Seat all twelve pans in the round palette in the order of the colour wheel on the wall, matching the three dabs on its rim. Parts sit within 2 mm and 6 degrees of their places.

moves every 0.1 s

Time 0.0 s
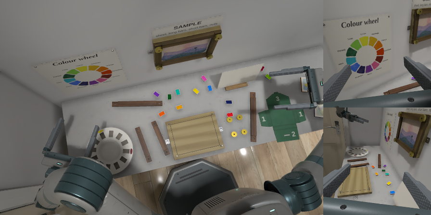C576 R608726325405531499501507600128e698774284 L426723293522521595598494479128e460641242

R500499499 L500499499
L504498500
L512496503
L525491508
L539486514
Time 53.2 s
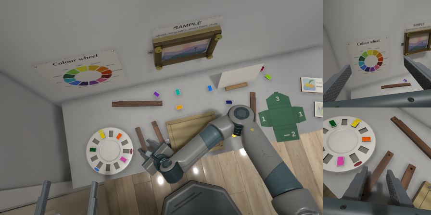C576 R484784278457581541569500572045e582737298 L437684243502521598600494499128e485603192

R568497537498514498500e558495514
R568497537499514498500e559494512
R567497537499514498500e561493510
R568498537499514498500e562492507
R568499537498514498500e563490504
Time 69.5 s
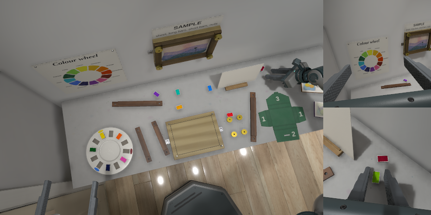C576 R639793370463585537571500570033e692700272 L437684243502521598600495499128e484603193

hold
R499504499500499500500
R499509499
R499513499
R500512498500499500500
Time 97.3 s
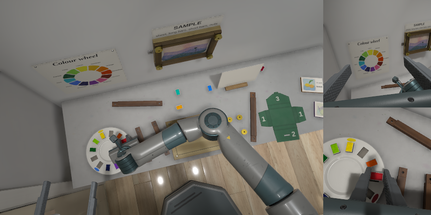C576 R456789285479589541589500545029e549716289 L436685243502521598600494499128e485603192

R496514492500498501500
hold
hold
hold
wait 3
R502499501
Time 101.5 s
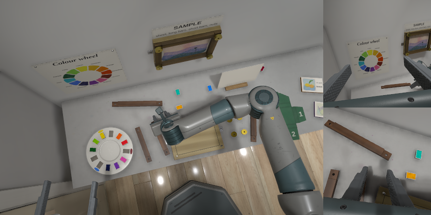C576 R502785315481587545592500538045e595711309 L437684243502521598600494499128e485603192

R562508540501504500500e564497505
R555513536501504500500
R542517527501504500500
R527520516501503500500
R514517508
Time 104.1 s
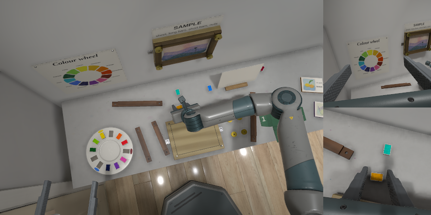C576 R523797329484587547595500532045e615717309 L437684243502521598600494499128e485603192

hold
R500501499
hold
R500499499500500500480
hold
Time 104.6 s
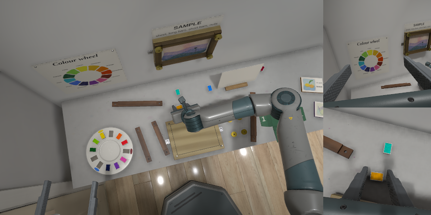C576 R523798329484587547595500532037e615717308 L437684243502521598600494499128e485603192

hold
hold
R500497499
R500490499501499500495
R497480497501497500500e501487503
R485469493500491500500
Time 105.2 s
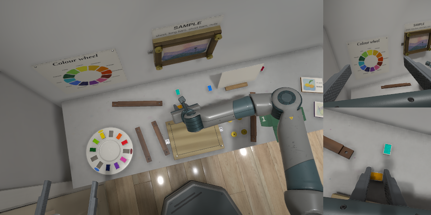C576 R523796329484587547594500533029e615716309 L437684243502521598600494499128e485603192

R469463486500484500500
R452467479500479500500
R439474473500476500500e462486502
R431483470500475500500e454490500
R428488468500475501500e450492498
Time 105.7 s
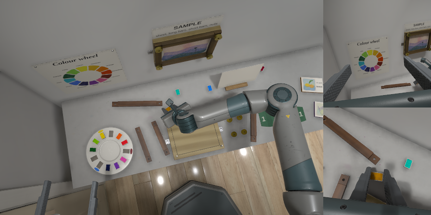C576 R505785322472587541583500556029e605709310 L437684243502521598600495499128e485603192

R427492468500475501500
R427494467500475501500
R426496467500474501500
R426497467500474501500e444500487
R426499467500474501500e445498485
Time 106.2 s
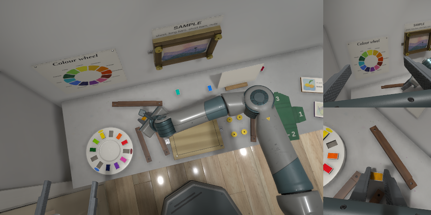C576 R476783309460587529558500581029e585708307 L437684243502521598600494499128e485603192

R427500467500475500500
R428502467500475500500
R429504468500475501500
R436509471500474501500
R446514475500475501500
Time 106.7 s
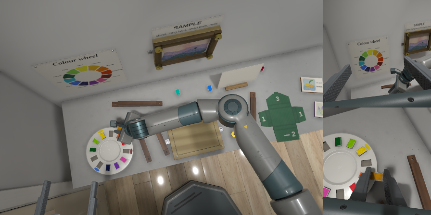C576 R447785297453587513527500596029e562709299 L437685243502521598600494499128e485603192

R463518482500478501500
R480519489500482501500
R492514495500488501500
hold
R501502499
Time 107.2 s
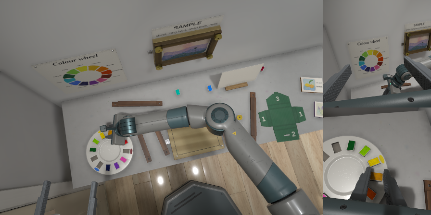C576 R438791293450587502504500600029e554715294 L437685243502521598600494499128e485603192

hold
hold
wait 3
R503499500
hold
hold
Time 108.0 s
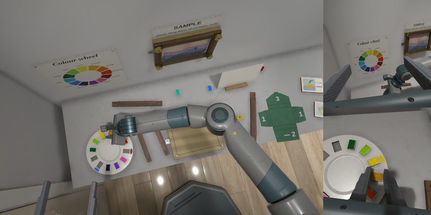C576 R438792293450587502504500600029e555715294 L437685243502521598600494499128e485603192

hold
hold
R501502499
R501504499
R501506499
R501506499
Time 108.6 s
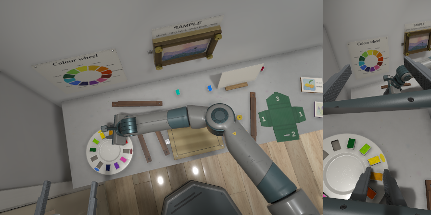C576 R438793293450587502504500600029e555716294 L437685243502521598600494499128e485603192

R501506499
R501505499
hold
hold
hold
hold
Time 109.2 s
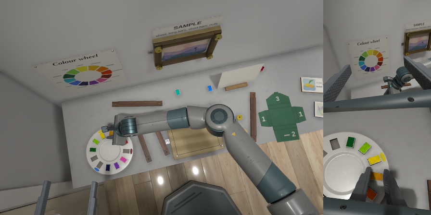C576 R438795293450587502504500600029e555717293 L437685243502521598600494499128e485603192

R501499500501500500510
R501499500501500500507
hold
hold
R502494499500501500500
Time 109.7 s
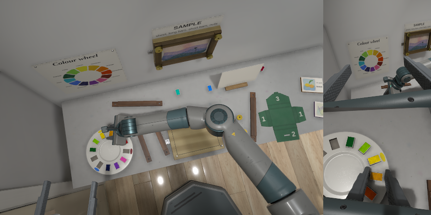C576 R438795293450587502504500600036e554717293 L437685243502521598600494499128e485603192

R503487500
R510478506500506501500
R523472515500512501500
R538472525500517501497
R551477534500521500500e544481525
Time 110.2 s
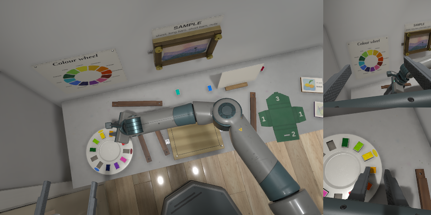C576 R445787298450586509517499599033e560712297 L437685243502521598600494499128e485603192

R559484539500523500500e547486524
R562489541500524500500e551489522
R563493542500524501500e550494519
R564495542500524501500e549497516
R564497542500524500500e549499513
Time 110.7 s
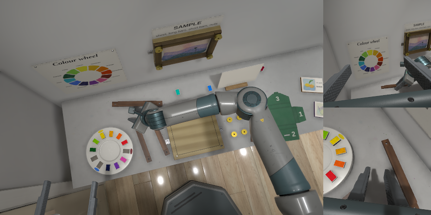C576 R469783314455586524547500588033e580707306 L437684243502521598600494499128e485603192

R565498542500524500500e547499511
R565499542500524500500e546499509
R565499542500524500500e545500507
R564500542500524500500e543500505
R564501542500524500500e541502503
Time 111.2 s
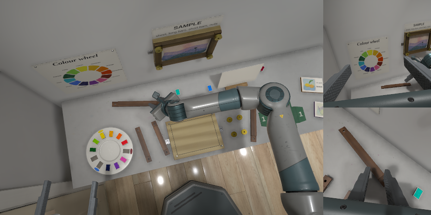C576 R494783331465586537573500568033e600707310 L437684243502521598600494499128e485603192

R564503542501524500500e539501502
R563505541501524500500
R560510538501524500500
R552515533501524500500
R539520524501522500500
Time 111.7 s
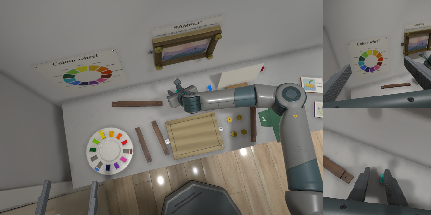C576 R518787346478585547591501541033e614709310 L437684243502521598600495499128e485603192

R524521515501519499500
R512517506500514499500
R504510501500509500500
hold
hold
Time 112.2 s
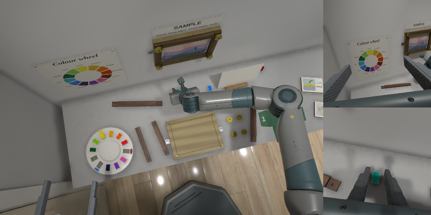C576 R522793349486585550597500526033e614713309 L437684243502521598600494499128e485603192

hold
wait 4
R499499499
hold
hold
hold
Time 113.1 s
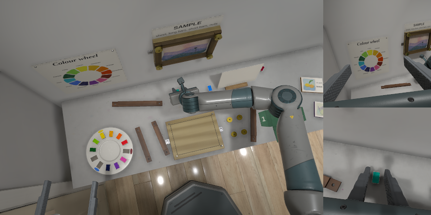C576 R522793349486585550597500526033e613713309 L437684243502521598600494499128e485603192

R500504498
R500509498
R500513498e495505499
R500513499
R500510499
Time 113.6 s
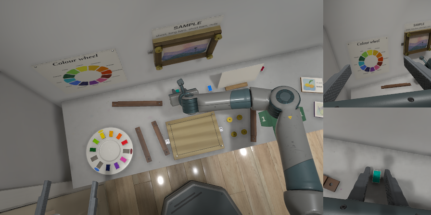C576 R522797349486585550597500526033e613715309 L437684243502521598600494499128e485603192

R500506499
R500503499
hold
hold
R500499499500499500480
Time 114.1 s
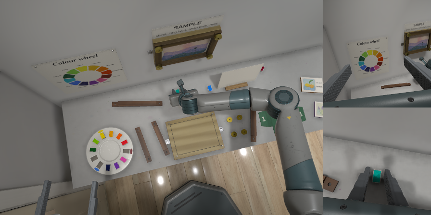C576 R522798349486585550597500526031e612716309 L437684243502521598600494499128e485603192

hold
hold
hold
R500497499
R500490498
R498481497500497500500
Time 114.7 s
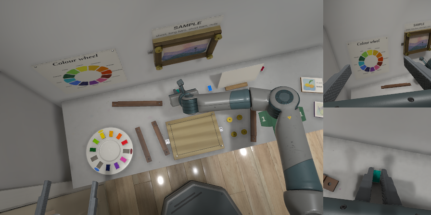C576 R522798349486586550596500527018e613715309 L437684243502521598600494499128e485603192

R488471490500491500500
R477465481500485499500
R463468469500479499500e487483503
R453474460500476500500e479487502
R446482454500474500500e473491501
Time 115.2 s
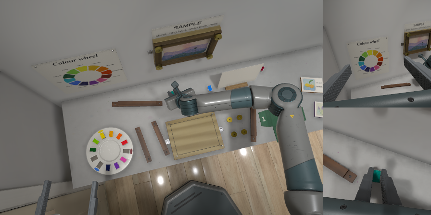C576 R512787341477586546589500545018e610709310 L437684243502521598600495499128e485603192

R443487451500474500500e468494500
R443491450500474500500e466495499
R443493450500474501500e462499497
R443494450500474501500e461498496
R442495450500474501500e458500494
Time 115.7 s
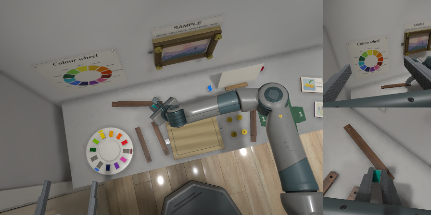C576 R489783323462586535568500573018e597707310 L437684243502521598600494499128e485603192

R442496449500474500500e458498493
R442497449500474500500e456500491
R443498449500474500500e455500489
R443499449500474501500e454501487
R443499450500474501500
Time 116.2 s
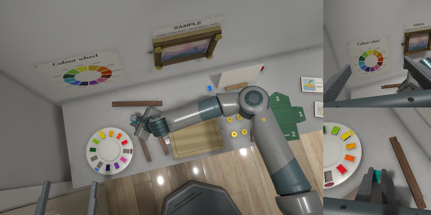C576 R466783303453586520538500592018e580707306 L437684243502521598600494499128e485603192

R443499449500474501500
R443499449500474501500
R444500449500474501500
R444501450500474500500
R444502450500474500500
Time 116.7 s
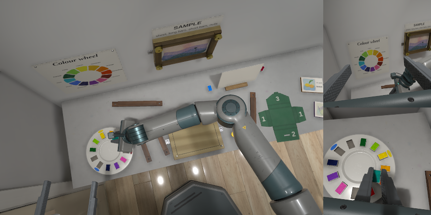C576 R444783284449586502504500600018e560708298 L437685243502521598600494499128e485603192

R445503450500474501500
R447506451500474501500
R453510456500474501500
R461515463500475501500
R474517474500478501500
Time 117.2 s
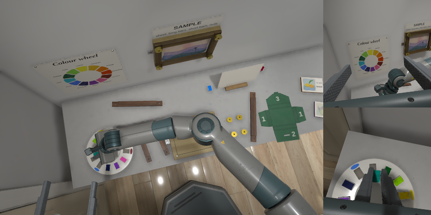C576 R423787266452586483469501595018e540714283 L437685243502521598600494499128e485603192

R486518484500482501500
R496512493500488501500
R500506497
hold
hold
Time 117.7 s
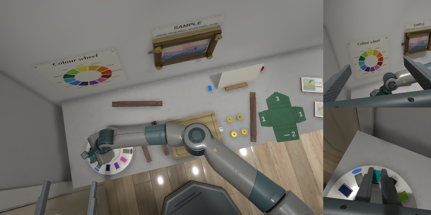C576 R419792262454585475453500588018e535719276 L437685243502521598600494499128e485603192

hold
hold
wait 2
R503498500
R503498501
hold
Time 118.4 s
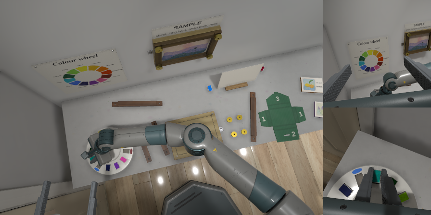C576 R420792262454585475453500588018e535719276 L437685243502521598600494499128e485603192

hold
hold
R502501500
R502504499501501500500
R502506499
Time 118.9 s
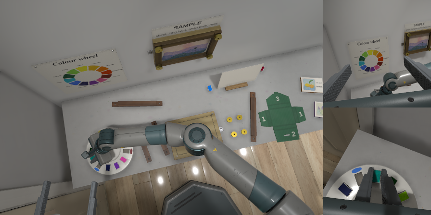C576 R420793262454586476454500589018e535720276 L437685243502521598600494499128e485603192

R502507499
R502506500
R502505500
hold
hold
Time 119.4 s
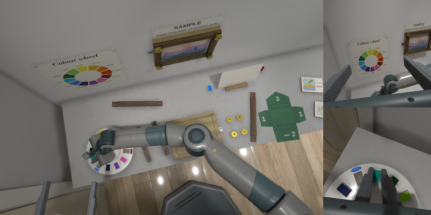C576 R420795262454586476454500589018e535721276 L437685243502521598600494499128e485603192

hold
hold
R501499500500500500510
R501499500500500500508
hold
hold
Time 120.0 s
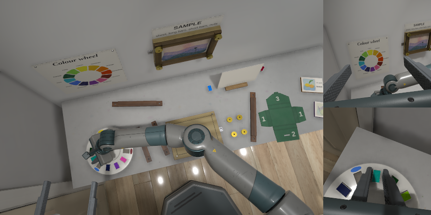C576 R420795262454586476454500589026e535721276 L437685243502521598600494499128e485603192

R503495499
R504488500
R513482504
R528480509
R544482515500500501519
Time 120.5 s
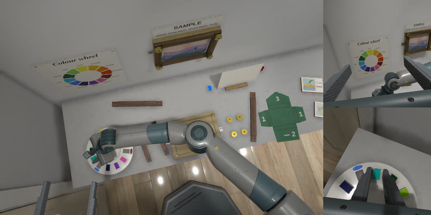C576 R423791263454586477454500589026e538719280 L436685243502521598600494499128e485603192

R558485519
R566488522499500500500
R571492523e565490543
R572494523e566492538
R573495524
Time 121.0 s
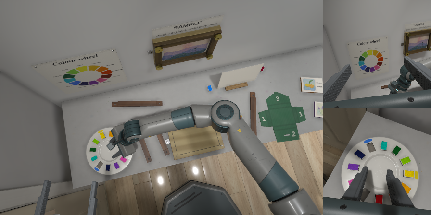C576 R447787272453585477455499589045e562715298 L437685243502521598600494499128e485603192

R573495524
R573496525499501500500
R573497525
R572497525499502500500
R572497525500502499500e570493513
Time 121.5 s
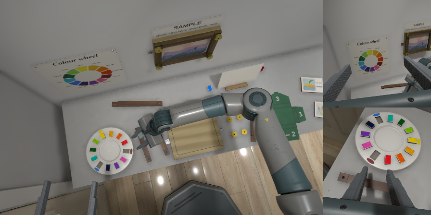C576 R475786282453585477456500590045e590713308 L437684243502521598600494499128e485603192

R571497525500502499500
R571497525500503499500
R571498525500503499500
R571498525500504500500
R571497526499505500500e570493493
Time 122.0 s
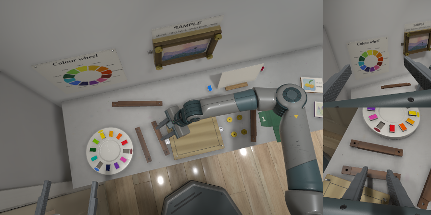C576 R503785292452585479460499592045e618710310 L437684243502521598600494499128e485603192

R570497526499506500500
R570497526500507500500
R569498526500507499500
R569497527500508499500
R569497528500509499500
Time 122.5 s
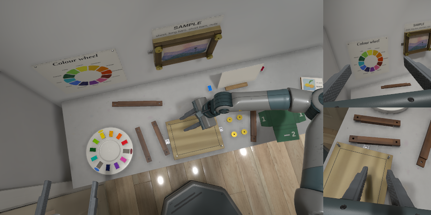C576 R530784303450585484468500595045e646708304 L437684243502521598600494499128e485603192

R569497529500511500500e561489474
R569497529500512500500
R569497529500513500500
R568497530500514500500
R568497531500514500500
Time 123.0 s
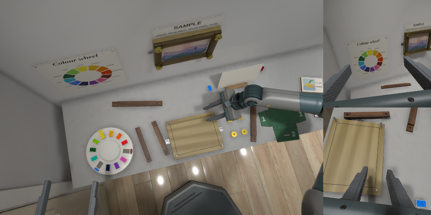C576 R558783315448585492484500599045e670704292 L437684243502521598600495499128e485603192

R568497531500515500500
R568497532500516500500
R568498532500517500500
R567499534500518500500
R566498535500519500500
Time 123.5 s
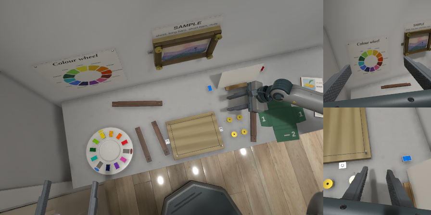C576 R584783328447585503506500600045e686700279 L437684243502521598600495499128e485603192

R566499536500520499500
R566500537500520499500
R565501538501520500500
R564502540501519500500
R563503542501519500500
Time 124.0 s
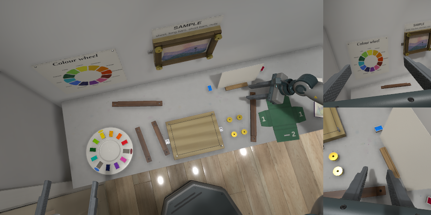C576 R610783343449585517532500595045e695697270 L437684243502521598600495499128e485603192

R560506545501517500500
R556510548500516500500
R548514553501512499500
R538518557501509499500e477512529
R525517558501506499500
